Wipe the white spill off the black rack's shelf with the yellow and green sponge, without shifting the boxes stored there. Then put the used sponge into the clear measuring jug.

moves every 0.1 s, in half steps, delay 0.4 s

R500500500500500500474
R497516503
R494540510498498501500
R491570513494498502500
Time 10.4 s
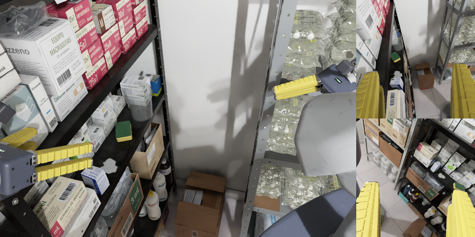C540 R564611378414546477463476590110e693620380 L439594343532548581593499464110e397595217

R489592513492498502500
R486606510493498504500
R487610506491498505500
R487610499492502508500
R484608494491504511500
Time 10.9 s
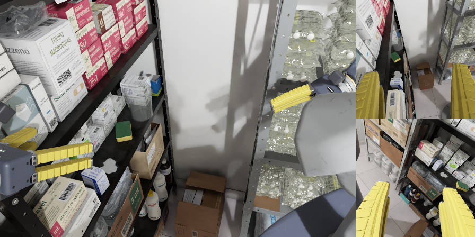C540 R563621380414545475462478590085e694620378 L439594343532548581593499463110e397595217

R481608491489510513500
R477606492490514517500
R472602496491522519500
R465598502489528520500
R462588511488532518500
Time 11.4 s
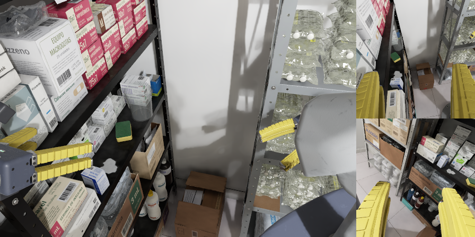C540 R559650380411535471464483592084e695624376 L439594343532548582593499463110e396595217

R457578518488534518500
R452570528488538516500
R446568536487538512500
R438564545488538510500e442580514
R431560551488538508500e429580522
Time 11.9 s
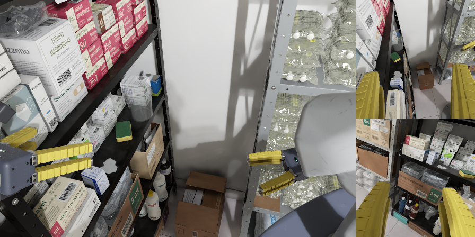C540 R550675381402516490488488599084e692648372 L439594343532548582593499463110e397595217

R424556555485536506500
R419550558485534504500
R413542560484530502500
R411536559485528500500
R408528557485526498500
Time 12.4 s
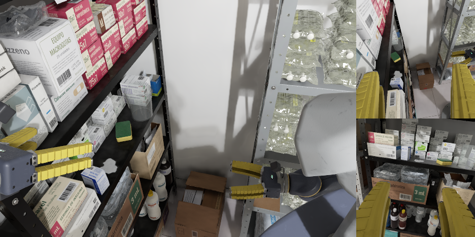C540 R534691392403506522522500598084e679675371 L439594343532548581593499464110e397595217

R406522558485522498500
R404514558486520496500
R402508557486518496500
R402500557486516494500
R404496556486514494500
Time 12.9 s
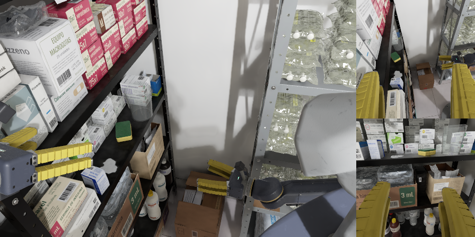C540 R511702407411508544545513588084e653693377 L439594343532548581593499464110e397595217

R404490556486514494500
R404488556485512492500
R406482558485512490500
R407476562484512488500
R409472561484512488500
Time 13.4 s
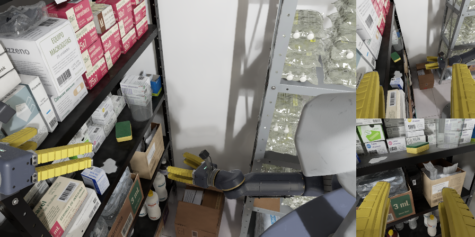C540 R486703421419518555558522579084e624699387 L439594343532548581593499464110e397595217

R414468564484510486500
R419464567483510484500
R423460572480512481500
R433460573478512479500e391416527
R445458578473514477500e396408523
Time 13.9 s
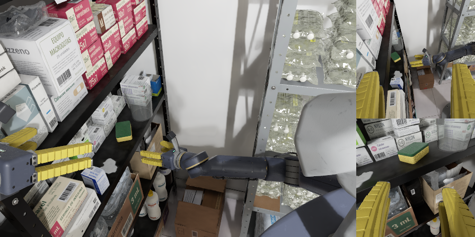C540 R462699437427533560568526569084e594692397 L439594343532548581593499464110e397595217

R463464569473512479500
R480472554479508483500
R495484533487506489500
hold
hold
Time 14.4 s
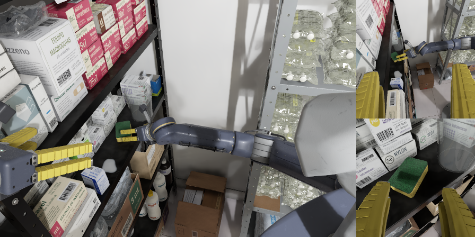C540 R445689456441557558579525556084e566672405 L439594343532548581593499464110e397595217

hold
R496500501
R476502503499502496500
R456504506495504491500
R446508507493506481500
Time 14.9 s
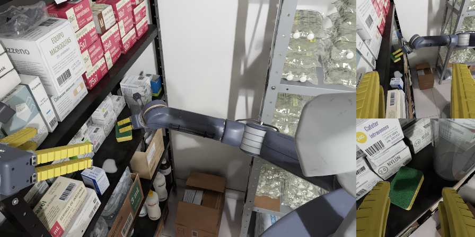C540 R443686461447565555582525551084e557661407 L439594343532548581593499464110e397595217

R452516507493510475500
R464522506494512473500
R478528504494512473500
R491528505496508480500
R496526501499506488500
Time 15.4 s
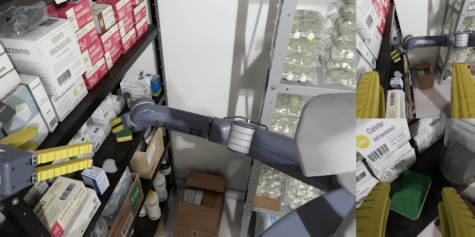C540 R435688463455571554586519547084e545655403 L439594343532548581593499464110e397595217

R501518502
R500506500
hold
hold
R500500500500500500465
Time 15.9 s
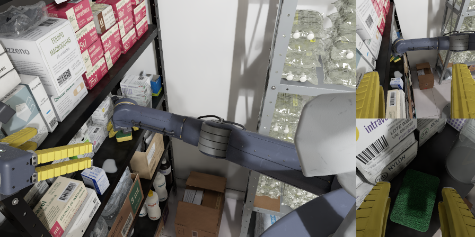C540 R431695464472580553591505540084e522640389 L439594343532548581593499464110e397595217

hold
hold
hold
hold
hold
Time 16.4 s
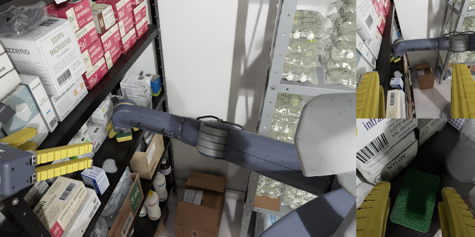C540 R431695464472580554591505540084e521640388 L439594343532548581593499464110e397595217

hold
hold
R499500498500498500500
R498490484498488499500
R497478468498478499500
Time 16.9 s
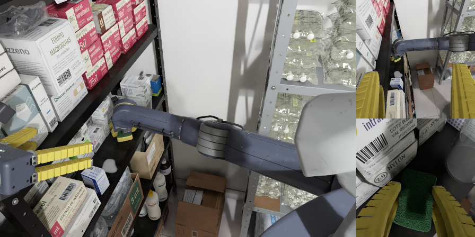C540 R431695464472580554591505540052e521640388 L439594343532548581593499464110e397595217

R496480449498466501500
R495490433498456501500
R496500418498450499500
R495502408498450501500
R494502414501458502500
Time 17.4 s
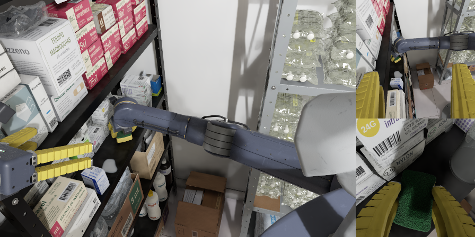C540 R430692459467580550587505549052e526643392 L439594343533548581593499463110e397595217

R497502430501468502500
R496502457500482500500
R499502482
hold
hold
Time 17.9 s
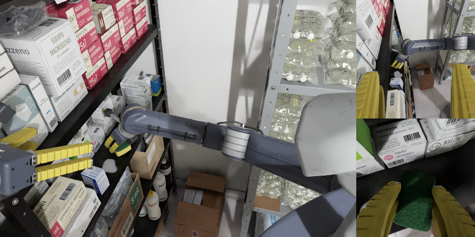C540 R429691439450580534561505579052e541656399 L439594343533548581593499463110e396595217

R494514487498498501500
R489528470500496500500
R480526458500492500500
R473510456501486502500
R466504453500478500500
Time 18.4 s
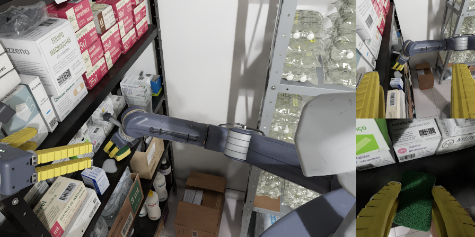C540 R429692435449580531557505582052e543658400 L439594343532548581593499463110e397595217

R462504453500474500500
R460502455500474500500
R468502461500478500500
R493502475500492500500
R517502487498508501500
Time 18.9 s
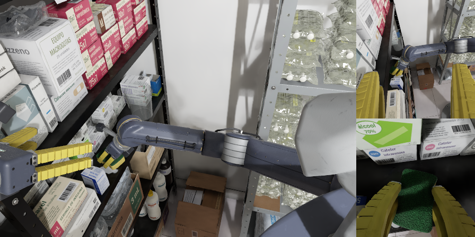C540 R422695424445580525547505588052e540661397 L439594343532548581593499464110e397595217

R532504495498518501500
R534504503500522500500
R528504519499520498500
R522504540499520498500
R518502555500520500500
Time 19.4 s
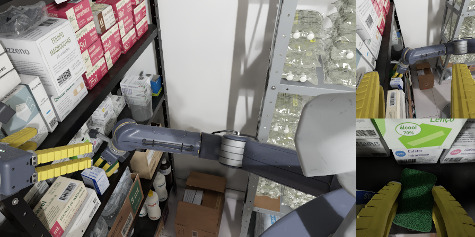C540 R420695418443580521541505591052e538661395 L439594343532548581593499463110e397595217

R516502558502520499500
R514500558501518498500
R514496556499514498500
R514482548500508500500
R510472535
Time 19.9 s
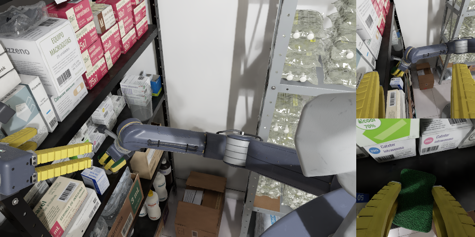C540 R426696425448580530556506583052e541662397 L439594343532548581593499463110e397595217

R504478515
hold
hold
hold
R508478521508504508500
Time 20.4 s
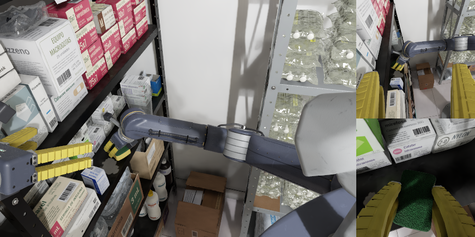C540 R429692436451580534562505578052e542658399 L439594343532548581593499463110e397595217

R516456543515510515500
R526438561519512522500
R525428568522512525500
R529424573526514526500
R529424575527514528500
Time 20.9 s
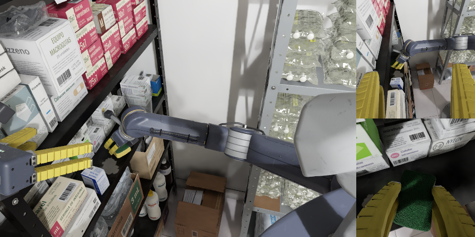C540 R430689439449577538564504577052e543658400 L438594343532548582593499463110e397595217

R529426573526514526500
R529424575528514525500
R527424573530514525500
R528430575529514523500
R526440576529512523500
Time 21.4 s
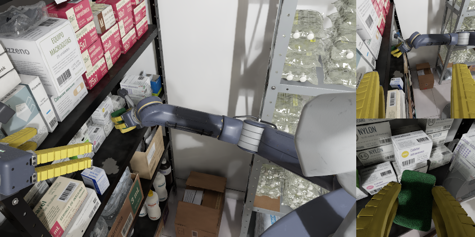C540 R438670457440554559572504570052e555658407 L439594343533548582593499463110e397595217

R524450578531512522500
R520466579533512520500
R514478579535510519500
R509490568530506517500
R506500552524504512500
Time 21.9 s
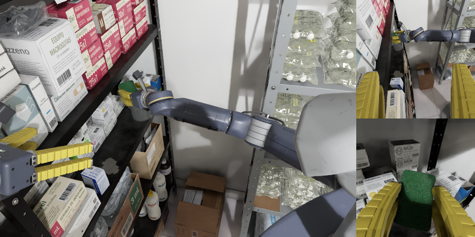C540 R445652477440525576579503562052e562657411 L439594343532548582593499463110e397595217

R504502530
R501504510
hold
hold
hold
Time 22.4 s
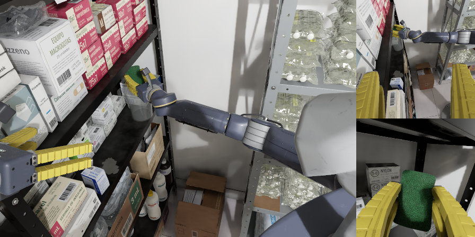C540 R448648494443497582582499557052e560659410 L439594343532548581593499464110e397595217

hold
R501520498
R501538496
R501546496
R499536496
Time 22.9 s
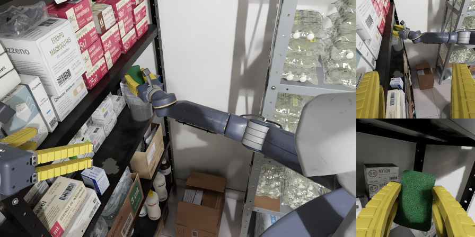C540 R448648494444496582583499556052e559659409 L439594343532548581593499463110e397595217

R499524498
R500510500
hold
hold
R500500500500500500528
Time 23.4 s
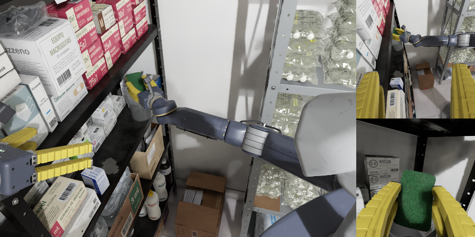C540 R448657493443496582582499557052e559663407 L439594343532548581593499463110e397595217

hold
hold
hold
hold
hold
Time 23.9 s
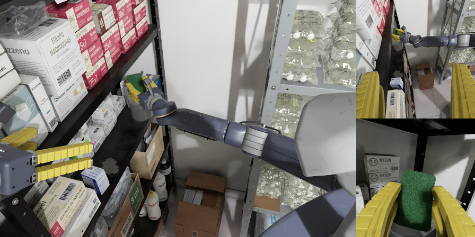C540 R448657493444496582583499556052e559664407 L439594343532548581593499463110e397595217

R503500495
R517500472
R534500445498500499500
R548502420
R552500412496498499500
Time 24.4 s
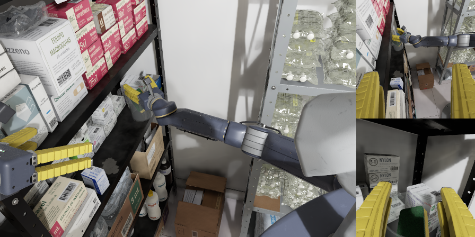C540 R448657493444496582583499556080e559664407 L439594343532548581593499464110e397595217

R545502423496498499500
R534498443496498499500
R516500468498500499500
hold
R500500500
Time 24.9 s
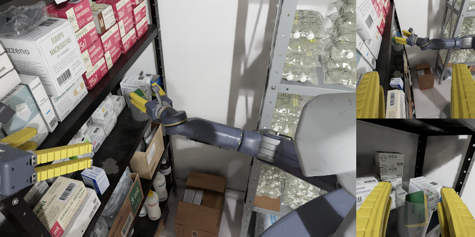C540 R458657476443499582582500557080e572673406 L439594343533548582593499463110e396595217

hold
hold
hold
hold
hold
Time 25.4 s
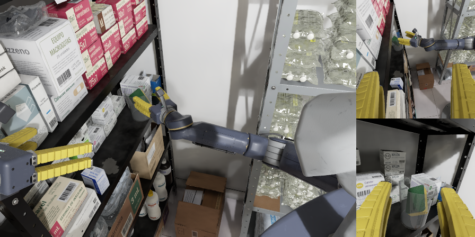C540 R461657471443501582582500557080e577677405 L439594343532548581593499463110e397595217

hold
hold
hold
hold
hold
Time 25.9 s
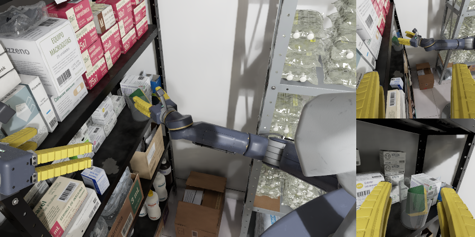C540 R461657471443501582582500557080e577677405 L439594343532548581593499463110e397595217

hold
hold
hold
hold
hold
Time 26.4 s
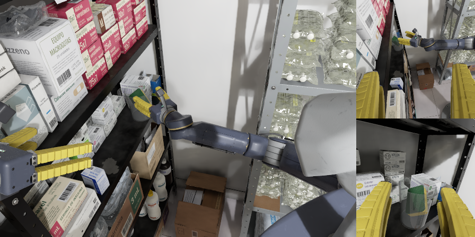C540 R461657471443501582582500557080e577677405 L439594343532548581593499463110e397595217

hold
hold
hold
hold
hold
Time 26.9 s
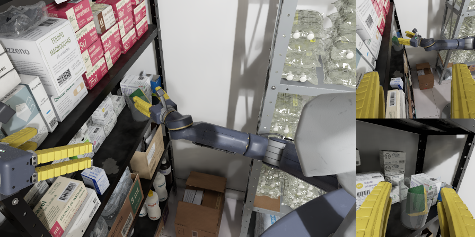C540 R461657471443501582582500557080e577677405 L439594343532548581593499463110e397595217

done
